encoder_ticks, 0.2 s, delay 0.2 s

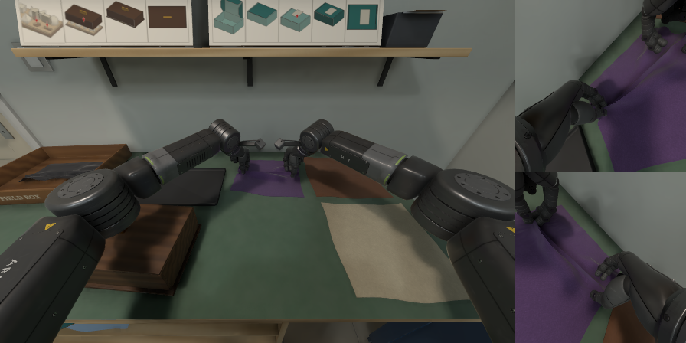R joints 103 23 -91 59 -105 59 -150, 726 -131 16, 0 0 -100, 98 20 0, 29, tips 15 25 124, 24 69 125, 6 68 126, -10 40 64, -21 39 56. L joints 101 13 -85 54 68 -62 33, 728 57 16, 1 0 -100, -98 21 -1, 0, tips 17 -46 125, 24 -62 125, 9 -59 126, -10 -41 57, -22 -41 51. Torso joints 175. Base. Head 0 26. Camera 177 0 412, 81 0 -59, 0 -100 0
3221,2306,1018,2724,848,2717,342,29,15,25,124,24,69,125,6,68,126,-10,40,64,-21,39,56,3194,2193,1076,2659,2826,1346,2421,0,17,-46,125,24,-62,125,9,-59,126,-10,-41,57,-22,-41,51,175,0,0,2048,2049,2341

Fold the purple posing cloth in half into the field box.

3225,2323,1015,2763,839,2723,367,39,15,20,125,24,74,125,6,74,125,-10,40,65,-22,40,59,3192,2193,1075,2657,2827,1346,2420,0,19,-78,109,21,-46,119,5,-40,117,-10,-42,56,-21,-41,51,175,0,0,2048,2049,2341
